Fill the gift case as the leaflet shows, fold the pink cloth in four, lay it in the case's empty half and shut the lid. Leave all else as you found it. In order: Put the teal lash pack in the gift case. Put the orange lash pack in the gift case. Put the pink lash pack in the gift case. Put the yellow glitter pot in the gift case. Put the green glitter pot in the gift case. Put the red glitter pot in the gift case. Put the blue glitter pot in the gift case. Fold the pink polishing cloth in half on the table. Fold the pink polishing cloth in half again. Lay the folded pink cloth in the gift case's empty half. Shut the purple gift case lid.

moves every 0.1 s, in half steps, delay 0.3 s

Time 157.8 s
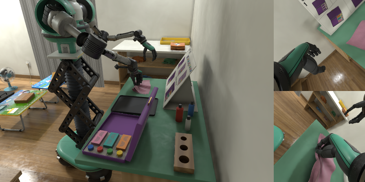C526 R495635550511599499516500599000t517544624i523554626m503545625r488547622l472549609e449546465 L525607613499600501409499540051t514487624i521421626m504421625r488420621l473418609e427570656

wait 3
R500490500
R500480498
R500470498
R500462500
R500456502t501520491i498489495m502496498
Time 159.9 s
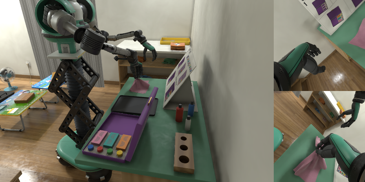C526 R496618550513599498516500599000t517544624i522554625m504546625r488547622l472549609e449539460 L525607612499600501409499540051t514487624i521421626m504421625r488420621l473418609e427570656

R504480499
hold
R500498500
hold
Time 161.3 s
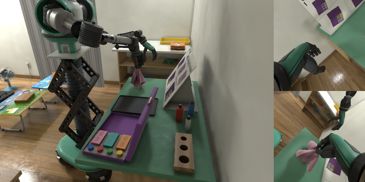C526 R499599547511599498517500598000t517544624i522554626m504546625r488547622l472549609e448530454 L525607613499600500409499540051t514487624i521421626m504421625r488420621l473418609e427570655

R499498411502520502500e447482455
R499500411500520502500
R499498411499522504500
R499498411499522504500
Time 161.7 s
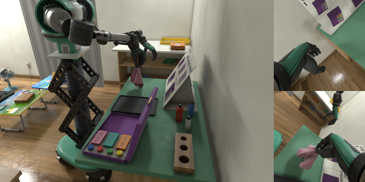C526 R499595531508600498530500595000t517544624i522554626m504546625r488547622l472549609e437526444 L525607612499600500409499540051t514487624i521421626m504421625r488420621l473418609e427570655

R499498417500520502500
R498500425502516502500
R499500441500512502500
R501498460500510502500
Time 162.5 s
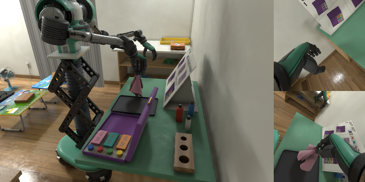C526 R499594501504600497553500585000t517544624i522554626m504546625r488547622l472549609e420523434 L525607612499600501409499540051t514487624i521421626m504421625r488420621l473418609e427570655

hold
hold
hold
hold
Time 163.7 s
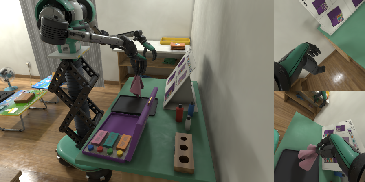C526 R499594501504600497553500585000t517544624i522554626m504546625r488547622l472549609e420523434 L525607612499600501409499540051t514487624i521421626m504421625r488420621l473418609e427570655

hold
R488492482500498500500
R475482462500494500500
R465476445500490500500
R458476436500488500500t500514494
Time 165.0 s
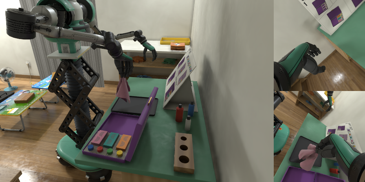C526 R476587471505600498540500592000t518547624i521553625m505546625r488547622l472549609e389515429 L525607613499600500409499540051t514487624i521421626m504421625r488420621l473418609e427570655

R434500431500494500500t500519490i500483493
R432500431500494502500t501522488i500481492
R432500431500494502500
R436500429500494502500
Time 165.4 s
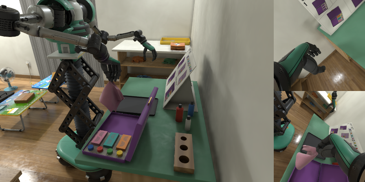C526 R461587456505600498536500593000t518549623i520557626m505544624r488547622l472549609e374513432 L525607612499600500409499540051t514487624i521421626m504421625r488420621l473418609e427570656

R447502425500494502500e479500509
R460506422500494502500e492508503
R475508424
R489506430
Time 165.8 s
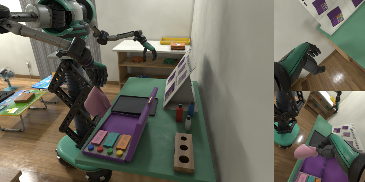C526 R448587440505600499532500595000t517549623i519557626m505544624r488547622l472549609e365511435 L525607613499600500409499540051t514487624i521421626m504421625r488420621l473418609e427570656

R498508435t501519490i501483493m499496497
R506510438t499511495i501487495m499498498
R508508451t499507497i500489496m500499499
R506506467
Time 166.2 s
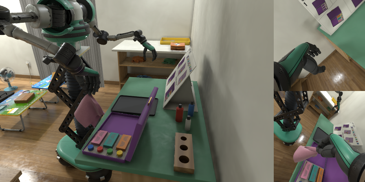C526 R444588425505600499530500595000t517550622i520557627m505544624r488547622l472549609e368512434 L525607612499600501409499540051t514487624i521421626m504421625r488420621l473418609e427570655

R504502482
hold
hold
hold
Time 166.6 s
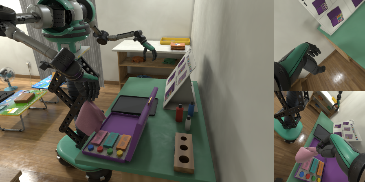C526 R446590417504600499530500595000t517550622i521558627m505543623r488547622l472549609e373513432 L525607612499600501409499540051t514487624i521421626m504421625r488420621l473418609e427570655

hold
hold
hold
hold
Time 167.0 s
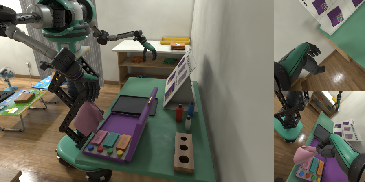C526 R446590417504600499530500595000t517550622i521558627m505543623r488547622l472549609e373513432 L525607612499600501409499540051t514487624i521421626m504421625r488420621l473418609e427570655

hold
hold
hold
hold
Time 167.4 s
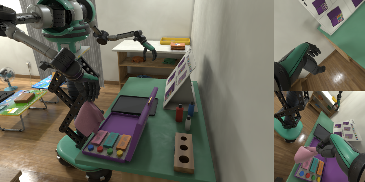C526 R446590417504600498530500595000t517550622i521558627m505543623r488547622l472549609e373513432 L525607612499600501409499540051t514487624i521421626m504421625r488420621l473418609e427570655

hold
hold
hold
hold
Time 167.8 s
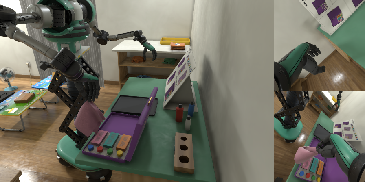C526 R446590417504600498530500595000t517550622i521558627m505543623r488547622l472549609e373513432 L525607612499600501409499540051t514487624i521421626m504421625r488420621l473418609e427570655

hold
hold
hold
hold
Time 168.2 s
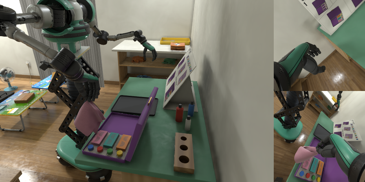C526 R446590417504600498530500595000t517550622i521558627m505543623r488547622l472549609e373513432 L525607612499600501409499540051t514487624i521421626m504421625r488420621l473418609e427570655

hold
hold
hold
hold
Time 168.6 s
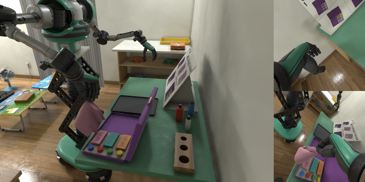C526 R446590417504600498530500595000t517550622i521558627m505543623r488547622l472549609e373513432 L525607612499600501409499540051t514487624i521421626m504421625r488420621l473418609e427570655

hold
hold
hold
hold
hold
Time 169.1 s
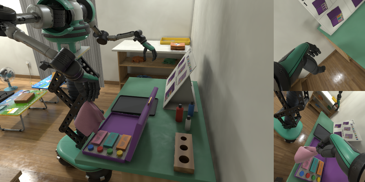C526 R446590417504600498530500595000t517550622i521558627m505543623r488547622l472549609e373513432 L525607612499600501409499540051t514487624i521421626m504421625r488420621l473418609e427570655

hold
hold
R512494520500506500500
R525490540500512500500
R534488551500518500500e487500504
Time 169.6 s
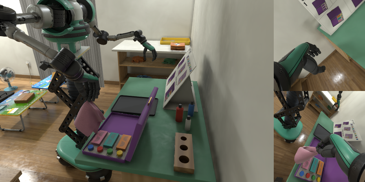C526 R446590417504600498530500595000t517550622i521558627m505543623r488547622l472549609e373513432 L525607612499600501409499540051t514487624i521421626m504421625r488420621l473418609e427570655

R537490557502520500500e487504504
R539492561502522500500
R539496559502524500500
R539504559502524500500t499509496i499487496
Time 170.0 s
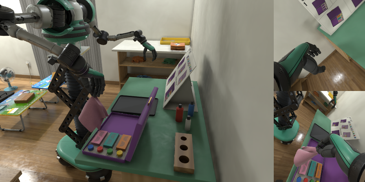C526 R452588427504600498542500591000t517550622i521558627m505543623r488547622l472549609e371513433 L525607613499600501409499540051t514487624i521421626m504421625r488420621l473418609e427570656

R539510559502524498500t500512494i499486495m500498499
R537518555500522498500t500515493i499484494m500497499
R532520550500520500500t501517491i498483493m500497498
R525518540502514500500t501520490i498482493m500496498
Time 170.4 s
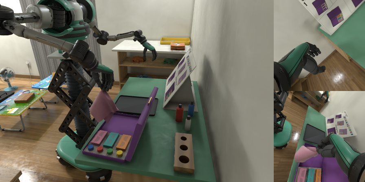C526 R461588440503600499557499582000t517550622i522557627m505543623r488547622l472549609e372512433 L525607612499600501409499540051t514487624i521421626m504421625r488420621l473418609e427570656

R517514526502510498500t501521489i498481492
R508508513t501517491i498483493m501498499
Rt502510495i496488495m500501500
Rt503508495i496492496m500499499
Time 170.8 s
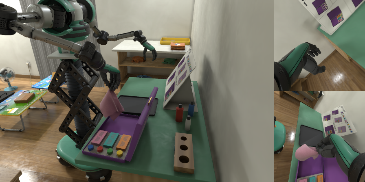C526 R467592449503600499566499575000t515554621i524554626m504540622r488547622l472549609e375512432 L525607613499600501409499540051t514487624i521421626m504421625r488420621l473418609e427570656

Rt503510494i497490495m500499499
Rt503503499i498494498m500505502r500504500l500504500
Rt504505497i498493497m500505501
Rt503504498i498493497
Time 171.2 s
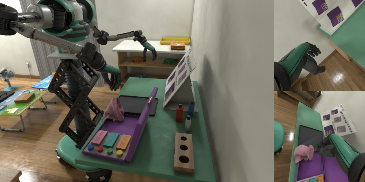C526 R467593449503600499567498574000t513558618i522550624m504540621r488547622l472549609e375512432 L525607612499600501409499540051t514487624i521421626m504421625r488420621l473418609e427570656

Rt503505497i498491496
Rt502502498i500493498m499506503
Rt500490502i501504502m498515506r499510503l498508502
Rt496462508i502527505m496540510r498530505l496529502
Rt493437505i503546502m497560507r499544502l498543496
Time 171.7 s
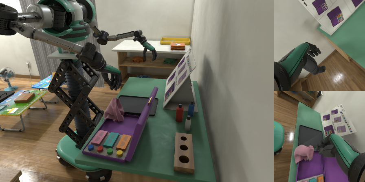C526 R467593449503600499567498574000t514558618i522551625m505541620r488551622l472553609e375512432 L525607612499600501409499540051t514487624i521421626m504421625r488420621l473418609e427570656

Rt496438506i502548499r501541497l502538491
Rt503463497i499528495m502529497l504520492
Rt502483497i497514496m502513497r501511497l503508496
Rt501491498r500505498l501504498
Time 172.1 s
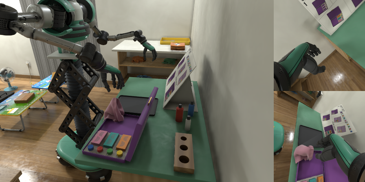C526 R467593449503600499567498574073t509505625i525592628m501595628r487595625l469596607e375512432 L525607612499600501409499540051t514487624i521421626m504421625r488420621l473418609e427570656

Rt501495499m501503499
Rt502498500i499502499
hold
R500500502t501507502i499498501m500497501r500498500l500499501
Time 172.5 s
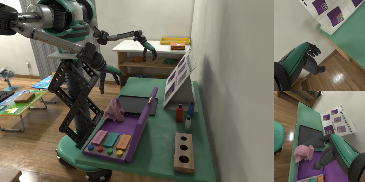C526 R467593449503600499567498574096t512488622i522605625m503607625r487607621l472604603e375512432 L525607612499600501409499540051t514487624i521421626m504421625r488420621l473418609e427570656

R507520511499492504500t501513502i499494500m500492500r500492500l500495503
R515544522501480506500i499490500m500487500r500487500l500491504
R515556522501480504500t501508501i500496500m500489500r500489500l500492504
R512556516500486502500i500496499m500494500l500499501
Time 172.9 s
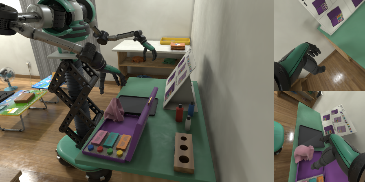C526 R467594450502600499565499576092t514494624i521600626m504603625r487603621l472602604e377513431 L525607613499600501409499540051t514487624i521421626m504421625r488420621l473418609e427570656

R505552509t500504500i500499500m500500501l500498501
R499552504500498500500t500501500i500500499m500499500l500499500
R498548502t500499500i500499500l500499500
R500546500
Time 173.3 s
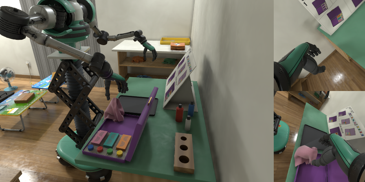C526 R470607454500600500556500583075t515502625i521592625m504593625r487593621l472595607e387516430 L525607612499600501409499540051t514487624i521421626m504421625r488420621l473418609e427570656

R502530500
hold
R498500500
hold
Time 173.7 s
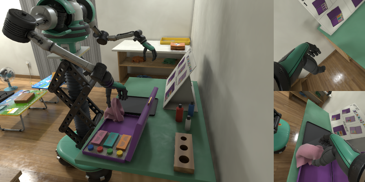C526 R470616454500600500556500583075t515502624i521592625m504592625r487593621l473590609e392519429 L525607612499600501409499540051t514487624i521421626m504421625r488420621l473418609e427570656

hold
hold
Rt500504500i500495500m500495500r500495500l500496500
Rl500496500
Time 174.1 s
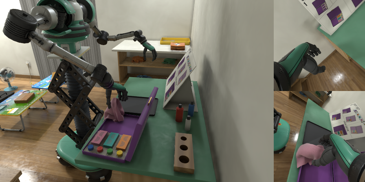C526 R469616454500600500556500583075t515501624i521592625m504592625r487593621l473590609e392518429 L525607613499600501409499540051t514487624i521421626m504421625r488420621l473418609e427570656

Rt500504500i500495500m500495500r500495500l499498500
Rt500504500i500495500m500495500r500495500l499501499
Rt500504500i500495500m500495500r500495500l499503498
Rt500504500i500495500m500495500r500495500l499503498
Rt500504500i500495500m500495500r500495500l499508498
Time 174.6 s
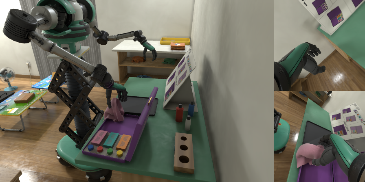C526 R469616454500600500556500583066t515506624i521586625m504586625r487587621l473583611e392518429 L525607612499600501409499540051t514487624i521421626m504421625r488420621l473418609e427570656

Rt500504500i500495500m500495500r500495500
Rt500505500i500495500m500495500r500495500
Rt500505500i500495500m500495500r500495500
Rt500504500i500495500m500495500r500495500
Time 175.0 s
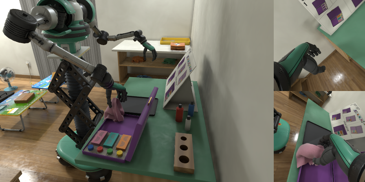C526 R469616454500600500556500583054t515511624i521579625m504580625r488580621l473586610e392518429 L525607612499600501409499540051t514487624i521421626m504421625r488420621l473418609e427570656

Rt500504500i500495500m500495500r500495500
Rt500504500i500495500m500495500r500495500
Rt500504500i500495500m500495500r500495500
Rt500504500i500495500m500495500r500495500
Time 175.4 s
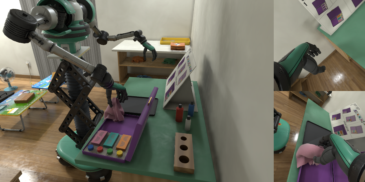C526 R469616454500600500556500583042t515516624i521573625m504573625r488574621l472590609e392518429 L525607612499600501409499540051t514487624i521421626m504421625r488420621l473418609e427570656

Rt500504500i500495500m500495500r500495500
Rt500505500i500495500m500495500r500495500
Rt500505500i500495500m500495500r500495500
Rt500505500i500495500m500495500r500495500
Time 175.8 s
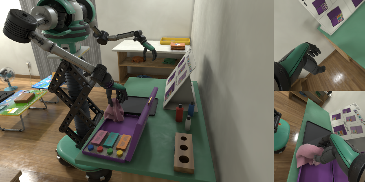C526 R469616454500600500556500583031t515521625i521566625m504567625r488567621l472590609e392518429 L525607612499600501409499540051t514487624i521421626m504421625r488420621l473418609e427570656

Rt500505500i500495500m500495500r500495500
Rt500505500i500495500m500495500r500495500
Rt500505500i500495500m500495500r500495500
Rt499505500i500495500m500495500r500495500
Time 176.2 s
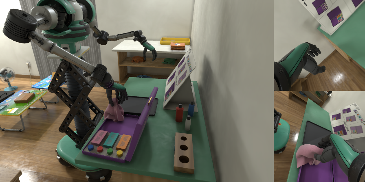C526 R469616454500600500556500583019t515527625i521560625m504560625r488561621l472590609e392518429 L525607612499600501409499540051t514487624i521421626m504421625r488420621l473418609e427570656

Rt499505500i500494500m500495500r500495500
Rt500505500i500494500m500495500r500495500
Rt500505500i500493499m500494500r500495500
Rt500506499m500494499r500495500
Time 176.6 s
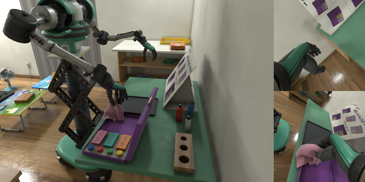C526 R469616454500600500556500583006t515533625i521554626m504554626r488555622l472590609e392518429 L525607612499600501409499540051t514487624i521421626m504421625r488420621l473418609e427570656

Rt500507499m500496499r500496500
Rt501509497i500496498m500497498
Rt502517494i499491497m501495497
Rt502523491i498487495m501493496l500499500
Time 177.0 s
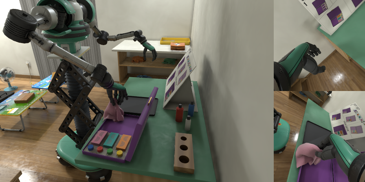C526 R469616454500600500556500583001t515534625i521550625m504549626r488548622l472590609e392518429 L525607612499600501409499540051t514487624i521421626m504421625r488420621l473418609e427570656

hold
hold
Rt503523491l500498500
hold
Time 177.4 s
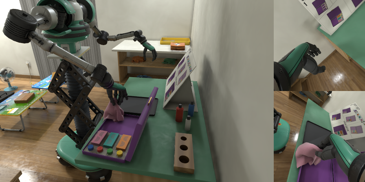C526 R469616454500600500556500583000t514535625i520550626m504550626r488547622l472589609e392518429 L525607612499600501409499540051t514487624i521421626m504421625r488420621l473418609e427570656

Ri501487495
Rl500499500
Rl500499500
Rt502524491m501492496l500499500
Rl500499500
Rl500499500
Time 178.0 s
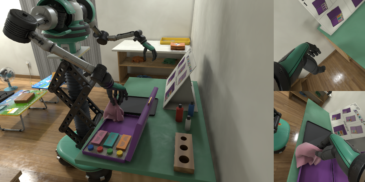C526 R469616454500600500556500583000t515535625i522549625m504550626r488547622l472586609e392518429 L525607612499600501409499540051t514487624i521421626m504421625r488420621l473418609e427570656

Rl500499500
Rl500499500
Rl500499500
Rl500499500
Rl500499500
Rl500499500
Rl500499500
hold
Rl500499500
hold
Rl500499500
hold
Rl500499500
hold
Rl500499500
hold
Rl500499500
hold
Rl500499500
hold
Rl501499500
Rl501499500
R500492500
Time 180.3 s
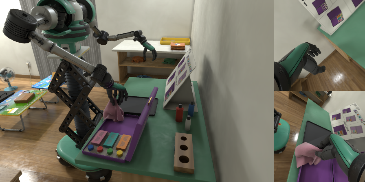C526 R469616454500600500556500583000t515535625i523549625m505550626r488547622l473579609e392518429 L525607612499600501409499540051t514487624i521421626m504421625r488420621l473418609e427570656

R501476496500504500500l500499500
R501460492500506500500
R501452492500508500500
R502452488500508500500l500499500
R507454481500510500500e478496501
R510458473500510502500l500499500e484500500
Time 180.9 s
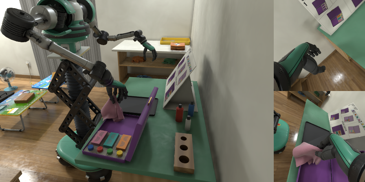C526 R470610453500600500559500581000t515535625i523549625m505550626r488547622l473578609e387516430 L525607612499600501409499540051t514487624i521421626m504421625r488420621l473418609e427570656

R514466466500508500500l500499500
R515474460500508500500
R516482458500508500500l500499500
R515484462500508500500
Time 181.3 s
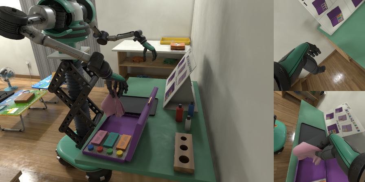C526 R471600448500600500564501577000t515535625i523549625m505550626r488547622l473577609e384515430 L525607613499600500409499540051t514487624i521421626m504421625r488420621l473418609e427570656

R514488470500506500500l500499500
R508492481500504500500l500499500
R503496490
Rl500499500
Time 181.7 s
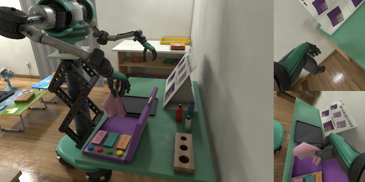C526 R475596440500600500569500573000t515535625i523549625m505550626r488547622l472576609e385516430 L525607612499600501409499540051t514487624i521421626m504421625r488420621l473418609e427570656

Rl500499500
Rl500499500
Rl500499500
Rl500499500
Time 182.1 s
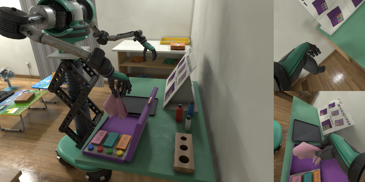C526 R475596438500600500569500572000t515535625i523549625m505550626r488547622l472575609e385516430 L525607612499600501409499540051t514487624i521421626m504421625r488420621l473418609e427570656

Rl500499500
Rl500499500
Rl500499500
Rl500499500
hold
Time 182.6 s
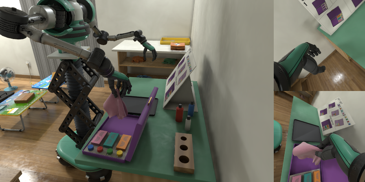C526 R476596438500600500569500572000t515535625i523549625m505550626r488547622l472573609e385516430 L525607612499600501409499540051t514487624i521421626m504421625r488420621l473418609e427570656

R502498496500490500500l500499500
R507498491500478500500
R510498487500470500500l500499500
R510500485498466500500
R510500483498466500500l500499500
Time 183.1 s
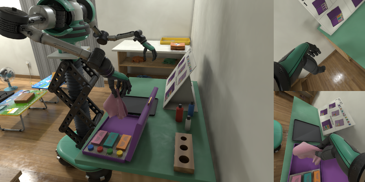C526 R476596437500600500566500576000t515535625i523549625m505550626r488547622l472572609e388516430 L525607613499600501409499540051t514487624i521421626m504421625r488420621l473418609e427570656

R510498483500464502500
R510498485500464502500l501499500
R510500485498464500500l501499500
R510500483498464500500
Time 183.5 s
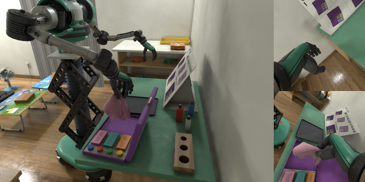C526 R478596434500600499545501589000t515535625i523549625m505550626r488547622l472571609e397518429 L525607612499600501409499540051t514487624i521421626m504421625r488420621l473418609e427570656

R510498483498464502500l500499500
R510498483498464502500
R510500485498466500500
R510500485500466500500l500499500e549502512
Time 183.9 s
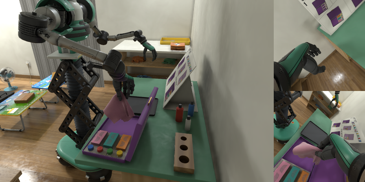C526 R480596430500600498519501598000t515535625i523549625m505550626r488547622l473570609e407521430 L525607612499600501409499540051t514487624i521421626m504421625r488420621l473418609e427570656

R510500483500464502500
R510498483498464502500
R510500485498464500500l500499500
R510500485498464500500
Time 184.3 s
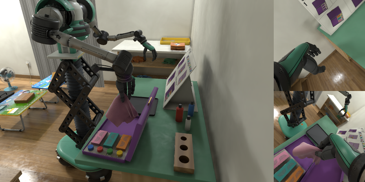C526 R483595427501600498492502600000t515535625i523549625m505550626r488547622l473569609e417522433 L525607612499600501409499540051t514487624i521421626m504421625r488420621l473418609e427570656

R510500485498466500500
R508500487498472500500l500499500
R505500491498480502500
R503500494498490502500
